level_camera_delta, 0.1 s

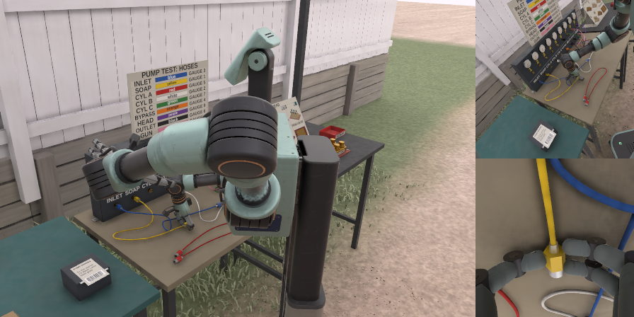R -187 980 1437, 16 97 19, -57 -6 82, 14, tips 0 -16 128, 12 15 130, -12 15 130. L -239 428 883, -2 34 94, 91 40 -12, 126, tips 0 102 126, 12 -103 129, -12 -103 129. Base. Camera 981, 1 42 91, 100 -3 0

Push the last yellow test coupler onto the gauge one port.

R498486500500500500486t500508496i500491496m500492497 L500500500t500500500i500500500m500500500 B500500500
